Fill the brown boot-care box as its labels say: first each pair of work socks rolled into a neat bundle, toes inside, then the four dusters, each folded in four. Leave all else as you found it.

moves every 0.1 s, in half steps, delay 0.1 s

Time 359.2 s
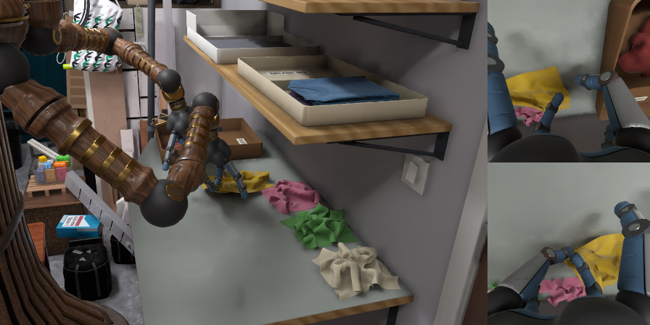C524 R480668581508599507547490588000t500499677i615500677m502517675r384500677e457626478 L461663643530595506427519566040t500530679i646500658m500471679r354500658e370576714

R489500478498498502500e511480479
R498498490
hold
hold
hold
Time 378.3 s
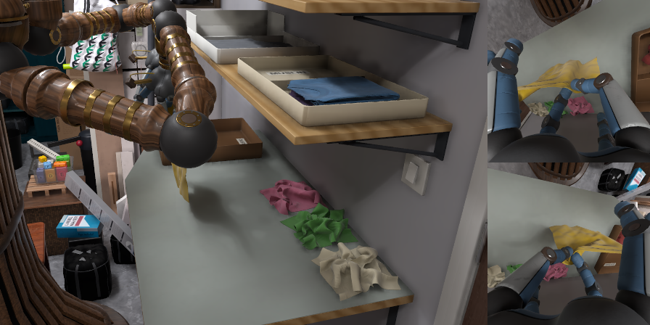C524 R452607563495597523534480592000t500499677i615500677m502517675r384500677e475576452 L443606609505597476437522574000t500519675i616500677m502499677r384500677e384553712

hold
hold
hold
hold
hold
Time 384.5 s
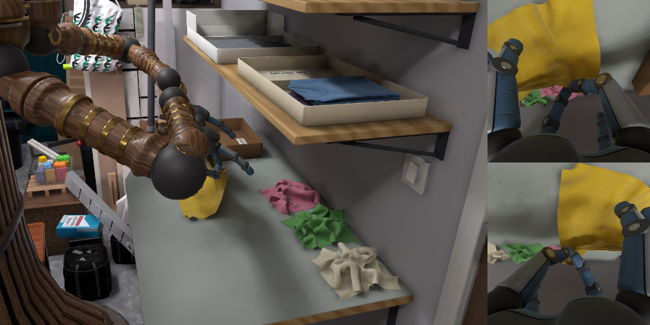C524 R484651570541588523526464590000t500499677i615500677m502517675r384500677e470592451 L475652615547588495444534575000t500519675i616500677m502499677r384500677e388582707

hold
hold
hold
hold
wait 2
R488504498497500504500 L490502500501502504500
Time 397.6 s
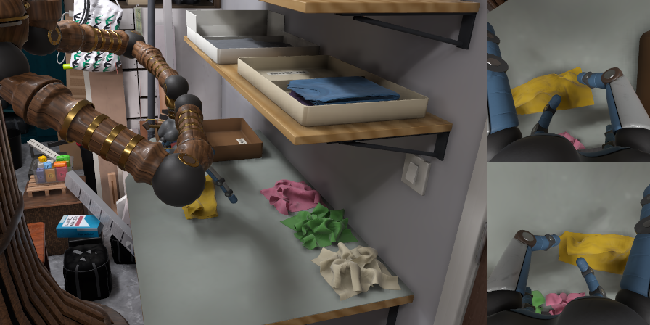C524 R464665563500600502537498593055t500463679i646500657m500537679r354500657e468601458 L449665618501600498436502577054t500536679i646500658m500463679r355500657e393576706

R512476463500496500500 L497470508
R506484477 L497482504
L498494502
hold
hold
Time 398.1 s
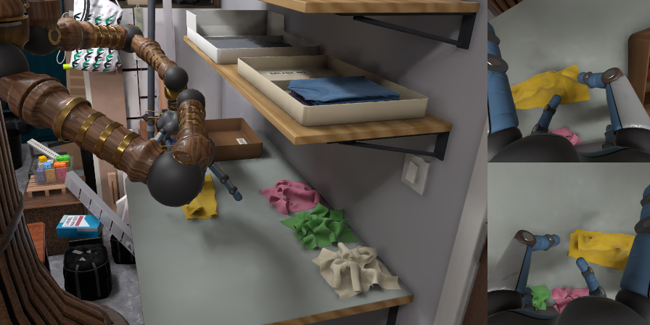C524 R467660556500600502534498594054t500463679i646500657m500537679r354500657e468596451 L448660620500600498436502577054t500536679i646500658m500463679r354500657e391572708

R499500504498510500500 L498498502502504500500
R503500509498520500500 L499496508502506500500
R504502513500526500500 L498496512500508500500
R502504514500528500500 L498496514500510500500
R502506512500528500500 L498496514502510500500
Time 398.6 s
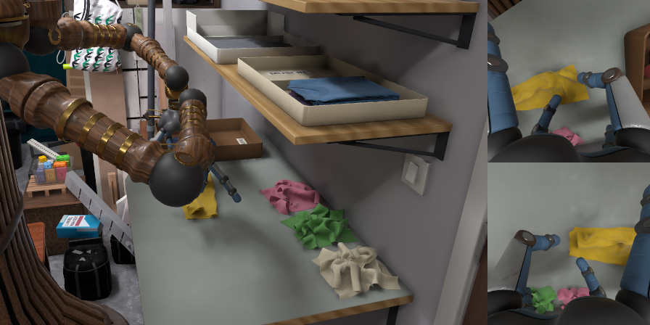C524 R468661558500600501546499589054t500463679i646500657m500537679r354500657e468598454 L448659622500600498439501579054t500536679i646500658m500463679r354500657e390570708

R504508513500528500500 L498494516502512498500
R504510515500532500500e501514520 L498494516500512498500
R504512517500534498500 L498494516500510500500
R503514519500534498500 L498496514502510500500
R504516517500536500500 L498496512502510500500
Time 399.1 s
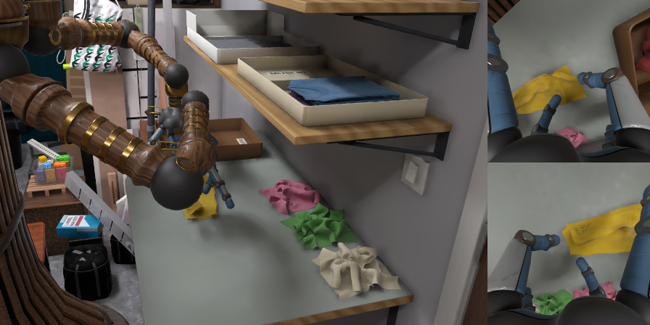C524 R469664563500600501571500571054t500463679i646500657m500537679r354500657e467603459 L448658627500600499448501585054t500536679i646500658m500463679r354500657e387567710

R506518517498538500500 L499496510502508500500
R503520519498536500500 L499496510500508500500
R503522519500534500500e493520521
R503526519502534498500e491522519
R504530515500532498500e489526519 L498498498
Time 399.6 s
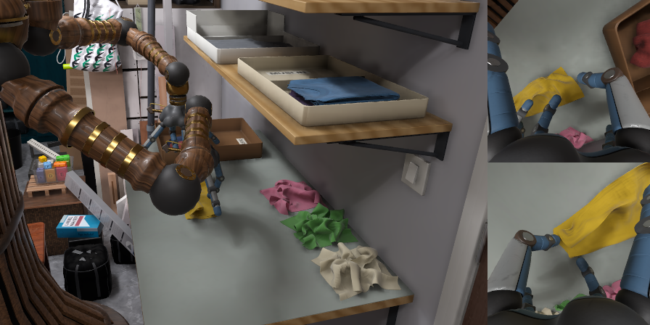C524 R470669569499600499591501541054t500463679i646500657m500537679r354500657e465610465 L448658630500600499455501589054t500536679i646500658m500463679r354500657e385565711

R500532512500528498500e485528516
R501530506502518498500e487520508
R498530502502508500500e490514500
R498530498
R499526496
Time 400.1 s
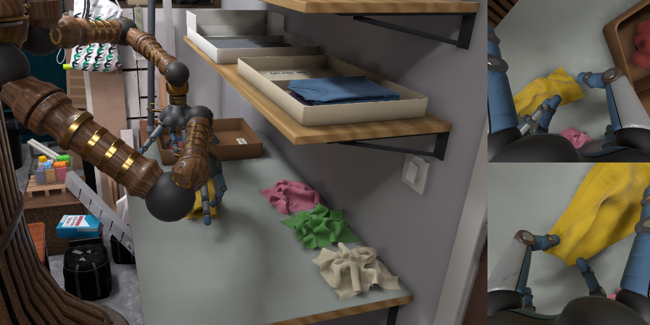C524 R471678572500600500598500520054t500463679i646500657m500537679r354500657e462616468 L448658630500600499455501589054t500536679i646500658m500463679r354500657e385565711

R498514498
Rm501500500
hold
Rt500499500
Rt500496500m502503500
R502506498t500489500m502510500
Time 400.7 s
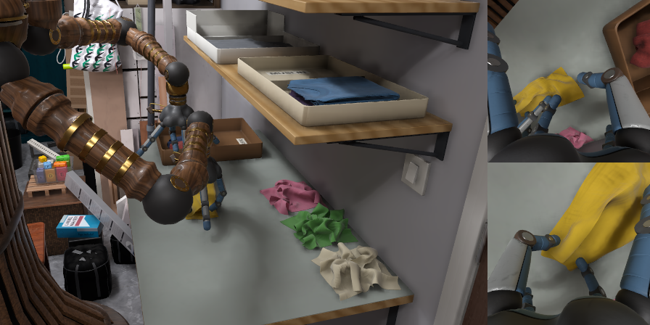C524 R471681572499600500598501520053t500464679i646500657m499537678r354500657e461618468 L448658630500600499455501589054t500536679i646500658m500463679r354500657e385565711

R504504499t500482500m502518500
R504504501t500474500m502526500
R504502501t500471500m501529500
R504502499t500475500m500527500
R506502499m500521500
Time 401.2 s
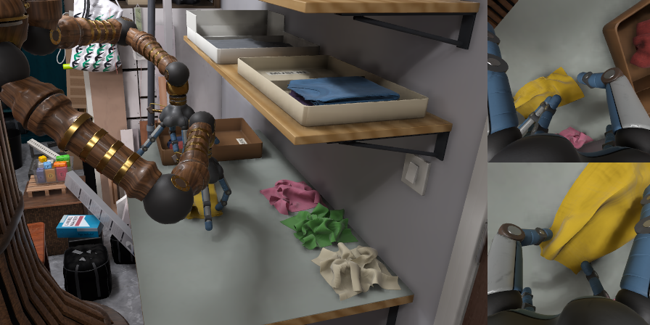C524 R473682572499600500598501521096t500439678i646500657m501555677r354500657e461618469 L448658630500600499455501589054t500536679i646500658m500463679r354500657e385565711

R506502499t500506501i499500501m499496501r501500501
R506500499t500523499i495500505m499472497r505500504
R504500499t500534494i492500506m499455490r507500506
R504502499t500533491i492500506m499455485r508500506
R504500499t500521494i492500506m500472490r508500506
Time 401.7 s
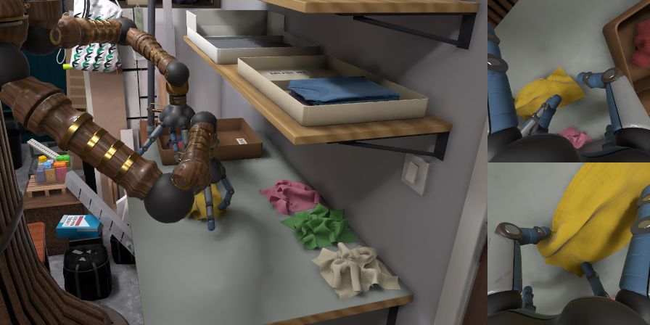C524 R474682572500600500598500521079t500447676i642500661m500545675r358500660e462617469 L448658630500600499455501589054t500536679i646500658m500463679r354500657e385565711

R504498501t500508500i492500506m500492500r508500506
R504498501t500498504i492500505m500507508r508500505
R506498499t500495505i492500505m500511509r508500505
R506498499t500496504i492500505m500508507r508500505
R506500499t500504501i492500505m500498502r507500504
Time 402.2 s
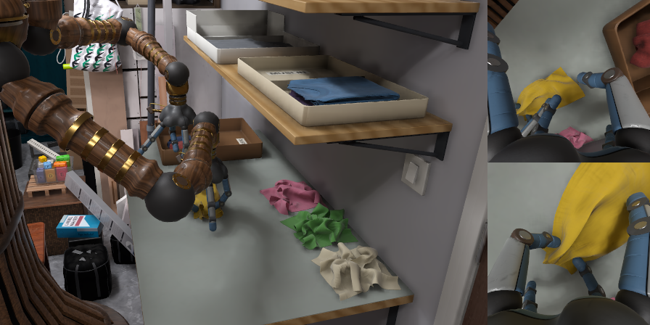C524 R476682573499600500598501521043t500464675i629500670m500526672r370500669e462617469 L448658630500600499455501589054t500536679i646500658m500463679r354500657e385565711

Rt500514496i494500503m500483493r505500503
Rt500522490i496500502m500470483r505500503
Rt500517493i495500502m500478489r506500503
R498498498t500503500i494500503m500496500r507500504
Rt500493506i494500503m500511510r507500503
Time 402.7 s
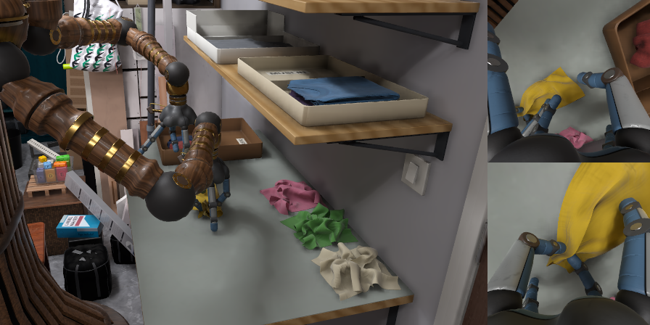C524 R477682573499600500598501521004t500482669i621500674m500506663r378500674e462617470 L448658630500600499455501589054t500536679i646500658m500463679r354500657e385565711

Rt500493506m500512510
Rt500497504m500507507
Rt500501503i500499500m500502504r499500500
Rt500503502i504500498m500499503r495500498
Ri507500496r492500496
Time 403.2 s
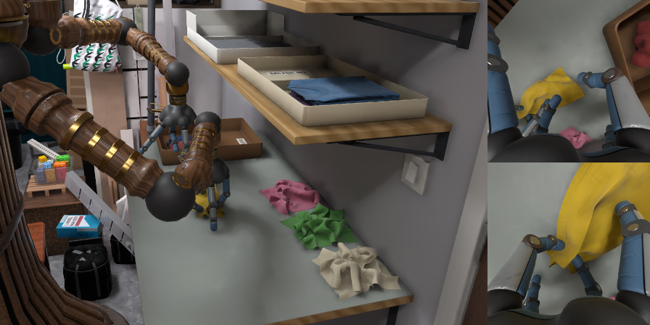C524 R477682573500600500598500521020t500477676i616500677m500516675r385500677e462617470 L448658630500600499455501589054t500536679i646500658m500463679r354500657e385565711

Rt500500501i510500495m500500501r491500495
R494498497t500496501i511500494m500504501r489500494
R486494496t500490502i514500492m500513502r486500492
R482492495t500485502i516500489m500519502r485500490
R483492493t500488501i515500489m500517502r486500490
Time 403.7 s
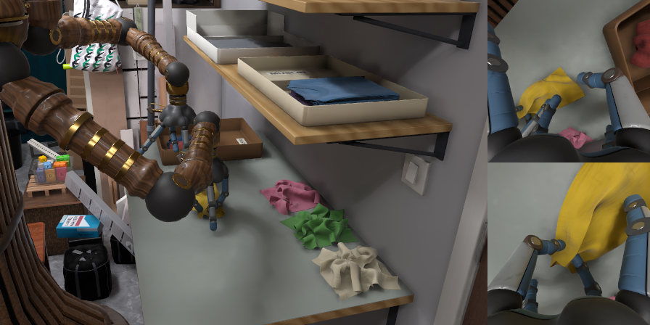C524 R476681573500600500598500521024t500476678i629500670m500519677r371500670e462617469 L448658630500600499455501589054t500536679i646500658m500463679r354500657e385565711

R485494494i512500491r488500491
R484494496e504496499
R486496496t500499500m500502500
R487496494
R487496494
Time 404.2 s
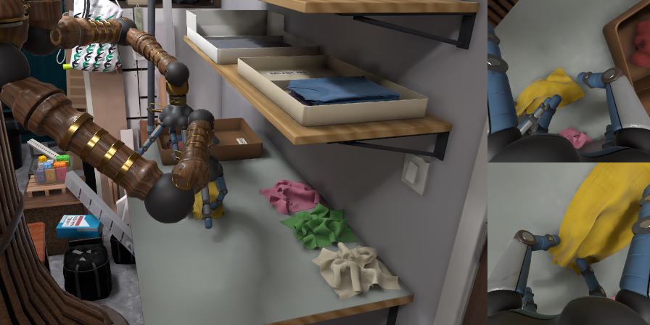C524 R472680572500600500598500521053t500464679i646500658m500536679r354500658e462617468 L448658630500600499455501589054t500536679i646500658m500463679r354500657e385566711

R487494494
R487488492500494500500
R489480492500488500500
R489476492500486500500
R489476492500486500500
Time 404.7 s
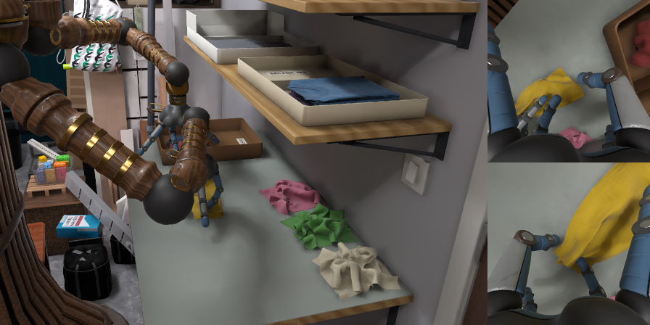C524 R469677570500600500597500525054t500463679i646500657m500536679r354500658e462616467 L448658630500600499455501589054t500536679i646500658m500463679r354500657e385566711

R489476492500486500500
R489476492500486500500
R491484495500490500500
hold
R498498498
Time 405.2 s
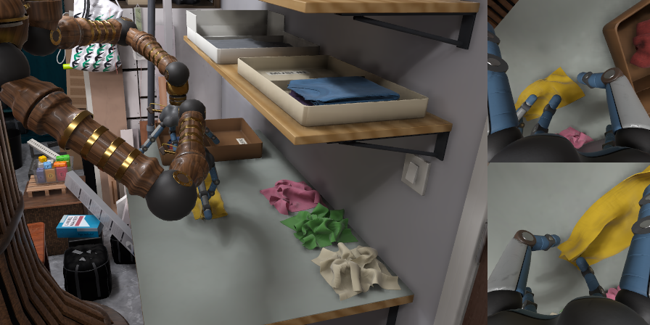C524 R466671569500600500593500537054t500463679i646500657m500536679r354500658e464613465 L448658630500600499455501589054t500536679i646500658m500463679r354500657e385566711

hold
hold
R498498500500492500500
R498498500500482500500
R498500500500476500500e512480502
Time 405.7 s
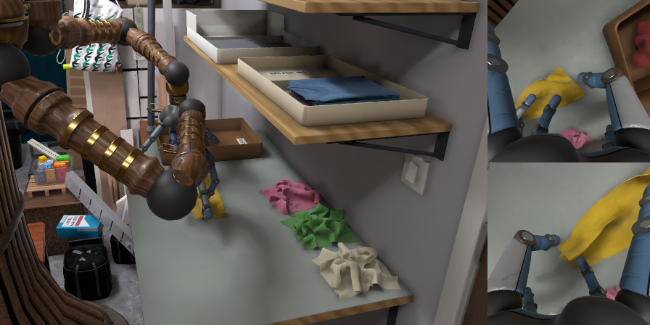C524 R466671569500600500592500540054t500463679i646500657m500536679r354500658e464613466 L448658630500600499455501589054t500536679i646500658m500463679r354500657e385566711

R498500500500476500500
R500498498500476500500
R498498498500474500500
R498500500500474500500
R498500502500474500500
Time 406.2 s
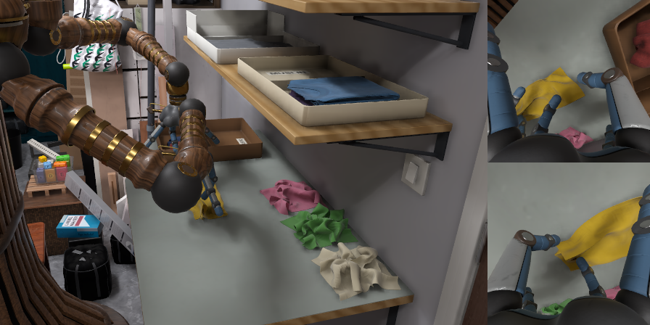C524 R466671569500600500580500560054t500463679i646500657m500536679r354500658e467608466 L448658630500600499455501589054t500536679i646500658m500463679r354500657e385565711

R500498500502472500500
R500498500502470500500
R498500500500468500500e512480504
R498500500500468500500
R498500500500466500500
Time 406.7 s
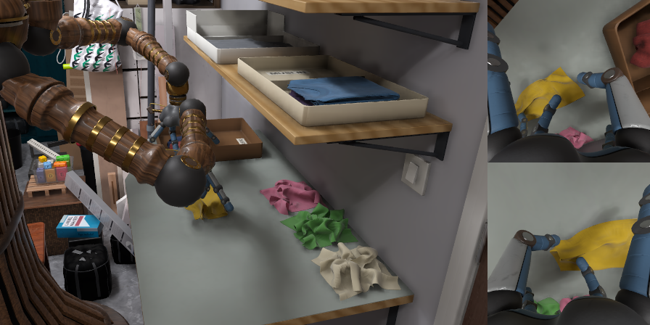C524 R466672570500600500559500581054t500463679i646500657m500536679r354500658e469604466 L448658630500600499455501589054t500536679i646500658m500463679r354500657e385566711

R498500502500466500500
R500500502500466500500
R500500500500464500500
R498500500500464500500e510480503
R498502500500466500500
